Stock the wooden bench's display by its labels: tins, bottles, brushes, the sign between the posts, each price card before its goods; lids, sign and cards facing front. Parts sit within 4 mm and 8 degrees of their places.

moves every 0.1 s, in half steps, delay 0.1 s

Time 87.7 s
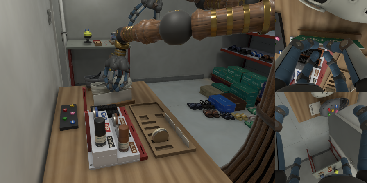C524 R507530563463591516432461562195t500390679i609500679m500609679r391500679e611493616 L470605499481598490527515595022t500521679i521500679m500479679r479500679e532517415

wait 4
L503496497
hold
hold
hold
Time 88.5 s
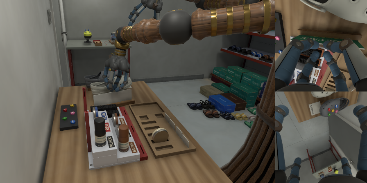C524 R508530563463591516432461562195t500390679i609500679m500609679r391500679e611493616 L470605499481598490527515595022t500521679i521500679m500479679r479500679e532516415

L503502500497502497500
L501506504492502494500
L500506506489502494500
L503508506489502494500
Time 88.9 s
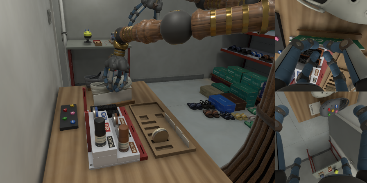C524 R507530563463591516432461562195t500390679i609500679m500609679r391500679e611493616 L470606500484598486529518594022t500521679i521500679m500479679r479500679e533517419

L504516502
L503526497497500500500
L502528493
L504526496t500497500i497500500m500503500r503500500
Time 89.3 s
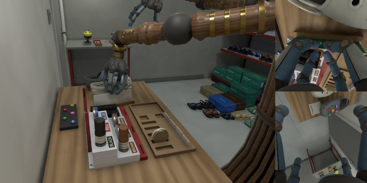C524 R508530563463591516432461562195t500390679i609500679m500609679r391500679e611493616 L470611500486597482530521593022t500521679i521500679m500479679r479500679e536519427

L503516497t500494500i495500500m500505500r505500500
L503506500i495500500
Lt500494500i494500500m500505500r505500500
Lt500494500i494500500m500505500r505500500
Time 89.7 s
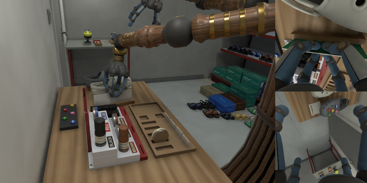C524 R507530563463591516432461562195t500390679i609500679m500609679r391500679e611493616 L470614500486597482530522593013t500516679i517500679m500483679r483500679e537521428

Lt500498500i494500500m500506500r505500500
Lt500500499i493500499m500501499r500500499
Lt500490494i487500492m501514492r513501492
Lt500480488i475499483m501525483r526501483
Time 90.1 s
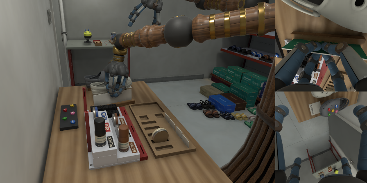C524 R508530563463591516432461562195t500390679i609500679m500609679r391500679e611493616 L470614500486597482529521593009t500514680i512501680m499486680r485500680e537521428

Lt500474483i468499474m502534475r535501475
Lt500476484r533501476
L503494497r532502477
L503482497t500478485
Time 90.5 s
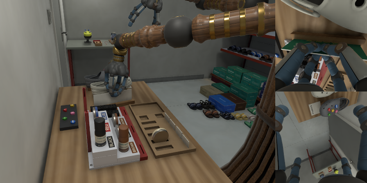C524 R507530563463591516432461562195t500390679i609500679m500609679r391500679e611493616 L470615500486597482529521593003t500511678i510500678m499488678r488499678e537522428

L501466499500502500500
L500450494503512500500e488472478
L499440484507524499500e475464450
L497442470511530503500
